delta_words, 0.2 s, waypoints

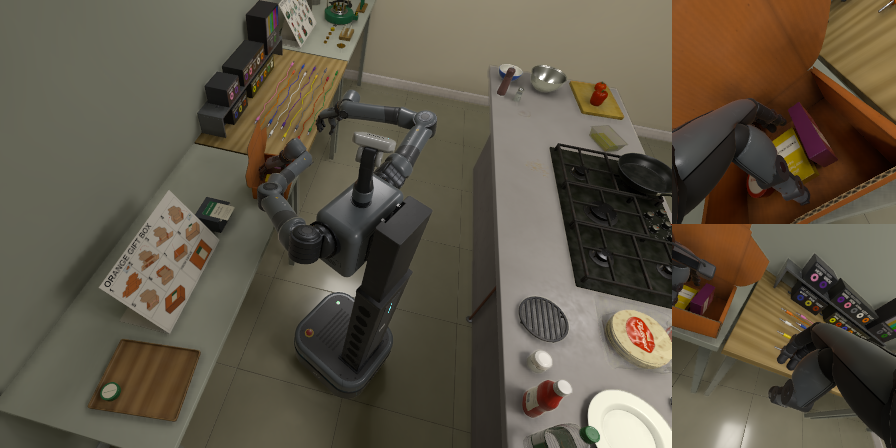R 31 1125 1469, 0 100 0, -88 0 47, 36, tips 17 21 123, 26 73 124, 6 73 125, -15 74 121. L -199 1256 1284, 1 100 0, 99 -1 -11, 96, tips 17 9 123, 29 -103 125, 6 -104 124, -18 -103 121. Base. Camera 2161, 6 78 62, 100 -7 0

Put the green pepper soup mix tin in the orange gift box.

R right 0 open 1t500500500i500500500m500500499r500500500 L up 40 tipaway 0 close 2t500500500i500500500m500501500r500500500 B500500500
